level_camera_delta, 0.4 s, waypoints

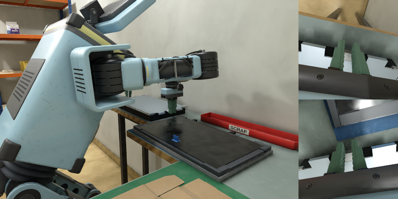R 114 292 1033, 1 100 -3, -82 -1 -57, 14. L -151 290 1416, -1 100 2, 82 0 57, 14. Base. Camera 332, 0 22 98, 100 2 0

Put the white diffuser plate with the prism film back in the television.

R502497495502500501500 L497499505498500499499 B500500500
